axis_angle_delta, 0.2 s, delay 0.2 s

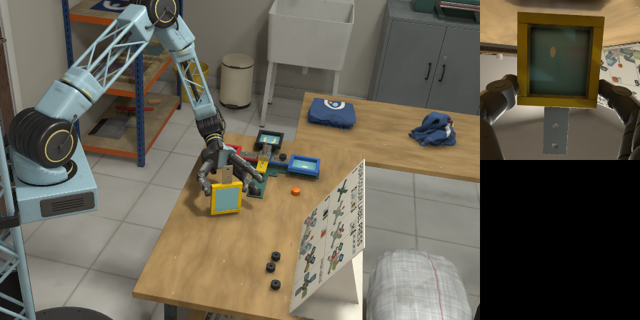R 590 -43 99, -12 -93 -36, 99 -13 0, 93, tips 0 -62 176, 30 103 173, 0 54 178, -30 107 170. Base. Camera -28 -1409 1117, 37 77 -52, 92 -39 7

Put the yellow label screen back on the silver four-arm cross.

position: 1.2 0.8 5.3; rotation: 0.97 -0.09 0.21 12.7; gripper: 7.8; thumb: 0.0 3.7 -0.5; index: 0.0 -0.8 0.3; middle: 0.0 -5.3 -1.4; ring: 0.0 -0.8 0.4
base: 0.0 0.0 0.0
